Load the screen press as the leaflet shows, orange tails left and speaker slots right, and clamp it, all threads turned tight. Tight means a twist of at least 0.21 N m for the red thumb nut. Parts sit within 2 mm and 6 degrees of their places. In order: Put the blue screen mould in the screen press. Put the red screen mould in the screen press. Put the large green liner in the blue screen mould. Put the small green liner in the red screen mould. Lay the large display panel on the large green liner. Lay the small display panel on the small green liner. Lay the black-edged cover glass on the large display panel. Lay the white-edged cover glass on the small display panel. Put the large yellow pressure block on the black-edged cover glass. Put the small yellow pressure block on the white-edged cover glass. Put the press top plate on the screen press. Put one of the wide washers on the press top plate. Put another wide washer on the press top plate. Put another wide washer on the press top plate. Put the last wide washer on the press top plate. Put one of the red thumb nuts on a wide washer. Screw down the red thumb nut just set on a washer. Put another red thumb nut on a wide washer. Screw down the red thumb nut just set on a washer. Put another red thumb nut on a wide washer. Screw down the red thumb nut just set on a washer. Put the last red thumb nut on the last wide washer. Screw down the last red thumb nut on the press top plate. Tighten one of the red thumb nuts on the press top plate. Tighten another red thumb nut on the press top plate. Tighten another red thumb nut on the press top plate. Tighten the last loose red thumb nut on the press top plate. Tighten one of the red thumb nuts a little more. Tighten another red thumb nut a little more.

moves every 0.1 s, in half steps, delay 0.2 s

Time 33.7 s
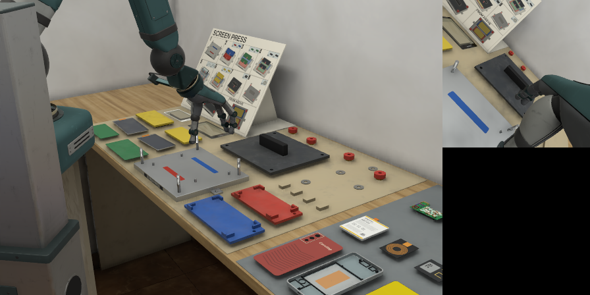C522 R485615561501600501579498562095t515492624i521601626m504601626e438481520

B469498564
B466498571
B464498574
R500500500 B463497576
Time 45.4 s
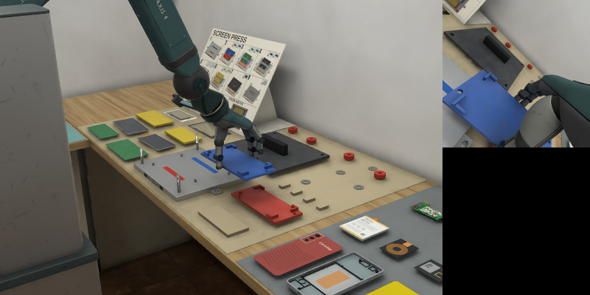C522 R499623543501600500584499554080t515500625i521595626m504595625e440495497

B557500503
B551500503
B542500502
B530500501
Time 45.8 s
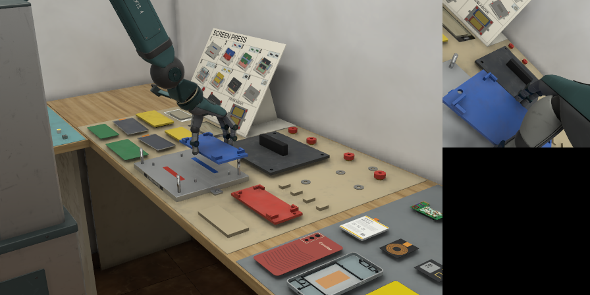C522 R485623566501600500584499554080t515500625i521595626m504595625e425495520

B517500501
hold
hold
hold
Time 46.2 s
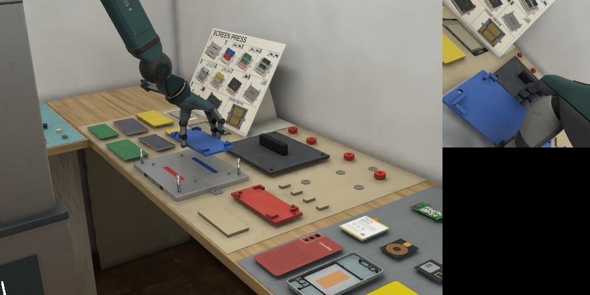C522 R478623576501600500584499555080t515500625i521595626m504595625e418495532

hold
hold
hold
R504516498
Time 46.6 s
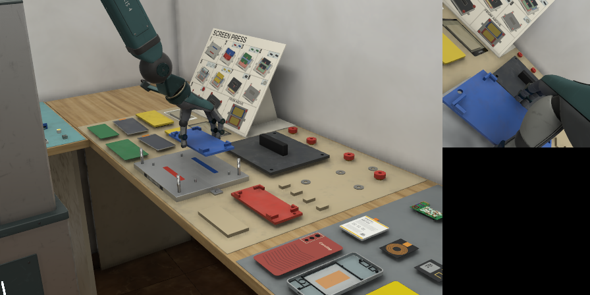C522 R478623576501600500584499555080t515500625i521595626m504595625e418495532

R507534497500502500500
R508544495
R508542495500502500500
R505536496
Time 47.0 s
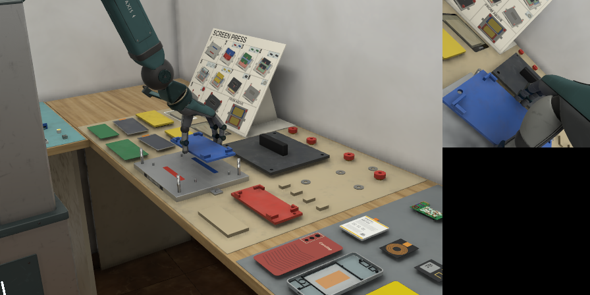C522 R479628575501600500584499554080t515500625i521595626m504595625e420498533

R501530498
R500524500
R500518500
hold
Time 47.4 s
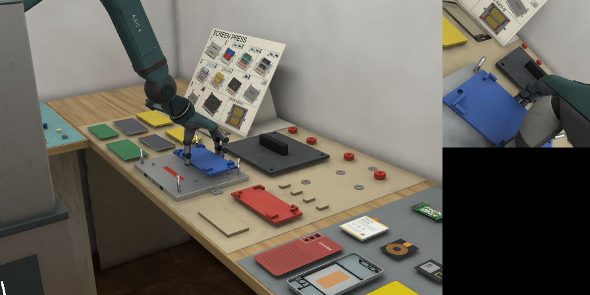C522 R480636575501600500584499554080t515500625i521595626m504595625e424504535

R500502500
R500500500500502500500
hold
R498500499500500500500
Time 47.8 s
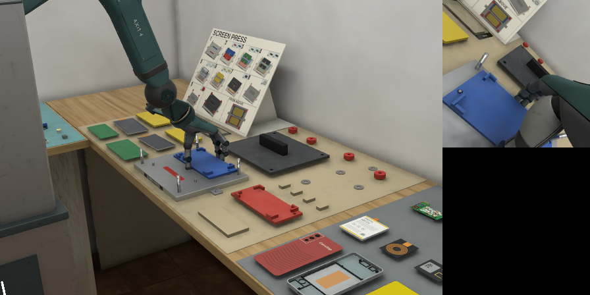C522 R480638575501600500584499553080t515500625i521595626m504595625e426506536

hold
R500502500t500508501i500496501m500496500
Rt500502500i500499500m500499500
Rt500499500i500501500m500501500
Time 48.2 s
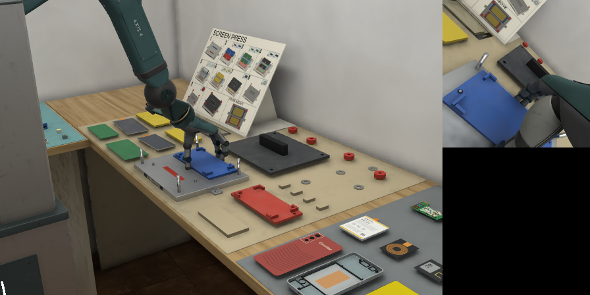C522 R480638575501600501585499553080t515500625i521595626m504595625e426506536

Rt500497500i500503500m500503500
Rt500497500i500504500m500505500
Ri500502500m500504500
Rt500498500
